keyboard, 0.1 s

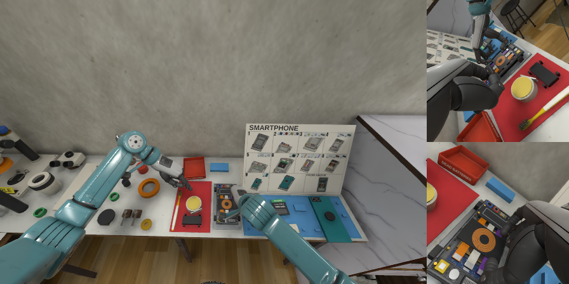R 72 612 278, -15 99 0, 2 0 100, 27, tips 16 18 107, 16 76 107, 6 43 74. L -142 535 325, 0 100 0, -100 0 8, 0, tips 33 -78 95, 28 -106 124, 5 -40 64. Base. Camera 646, 0 70 72, 100 0 0

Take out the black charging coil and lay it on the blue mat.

R> a3 f5 w1 x1
